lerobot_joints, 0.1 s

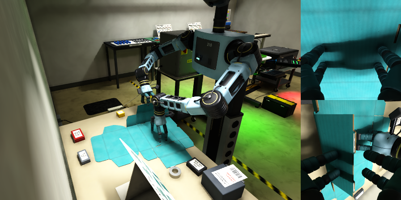R joints 47 55 -72 109 88 -55 -49, 405 -97 126, -1 58 -81, -2 81 58, 38, tips 19 -27 111, 19 27 112, -19 27 112, -19 -27 112. L joints 52 20 -88 87 54 -78 -21, 403 37 16, 1 0 -100, 1 100 0, 96, tips 19 56 131, 19 -56 131, -19 -56 131, -19 56 131. Torso joints 843. Base. Camera 773 840 689, -33 -83 -46, -93 37 -1
{"right_j1.pos": 47.3, "right_j2.pos": 55.2, "right_j3.pos": -72.0, "right_j4.pos": 109.4, "right_j5.pos": 88.1, "right_j6.pos": -54.9, "right_j7.pos": -48.7, "right_grip.pos": 34, "right_thumb_x.pos": 18.6, "right_thumb_y.pos": -27.2, "right_thumb_z.pos": 111.5, "right_index_x.pos": 18.6, "right_index_y.pos": 27.4, "right_index_z.pos": 112.1, "right_middle_x.pos": -18.6, "right_middle_y.pos": 27.3, "right_middle_z.pos": 111.5, "right_ring_x.pos": -18.6, "right_ring_y.pos": -27.5, "right_ring_z.pos": 111.7, "left_j1.pos": 51.6, "left_j2.pos": 20.4, "left_j3.pos": -87.6, "left_j4.pos": 87.0, "left_j5.pos": 53.9, "left_j6.pos": -77.5, "left_j7.pos": -20.8, "left_grip.pos": 86, "left_thumb_x.pos": 18.5, "left_thumb_y.pos": 56.1, "left_thumb_z.pos": 130.8, "left_index_x.pos": 18.6, "left_index_y.pos": -55.9, "left_index_z.pos": 130.8, "left_middle_x.pos": -18.6, "left_middle_y.pos": -56.2, "left_middle_z.pos": 131.2, "left_ring_x.pos": -18.6, "left_ring_y.pos": 56.0, "left_ring_z.pos": 131.2, "t1.pos": 842.9, "forward.pos": 0.0, "left.pos": 0.0, "turn_left.pos": 0.0}

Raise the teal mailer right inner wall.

{"right_j1.pos": 51.1, "right_j2.pos": 57.2, "right_j3.pos": -72.0, "right_j4.pos": 112.1, "right_j5.pos": 85.4, "right_j6.pos": -61.5, "right_j7.pos": -44.2, "right_grip.pos": 34, "right_thumb_x.pos": 18.6, "right_thumb_y.pos": -27.0, "right_thumb_z.pos": 111.3, "right_index_x.pos": 18.6, "right_index_y.pos": 27.7, "right_index_z.pos": 112.2, "right_middle_x.pos": -18.6, "right_middle_y.pos": 27.5, "right_middle_z.pos": 111.6, "right_ring_x.pos": -18.6, "right_ring_y.pos": -28.0, "right_ring_z.pos": 112.0, "left_j1.pos": 50.9, "left_j2.pos": 19.7, "left_j3.pos": -88.0, "left_j4.pos": 84.8, "left_j5.pos": 54.0, "left_j6.pos": -76.5, "left_j7.pos": -21.8, "left_grip.pos": 72, "left_thumb_x.pos": 18.5, "left_thumb_y.pos": 50.6, "left_thumb_z.pos": 131.9, "left_index_x.pos": 18.6, "left_index_y.pos": -49.9, "left_index_z.pos": 132.8, "left_middle_x.pos": -18.6, "left_middle_y.pos": -55.7, "left_middle_z.pos": 132.0, "left_ring_x.pos": -18.6, "left_ring_y.pos": 54.0, "left_ring_z.pos": 131.9, "t1.pos": 841.9, "forward.pos": 0.0, "left.pos": 0.1, "turn_left.pos": 0.0}
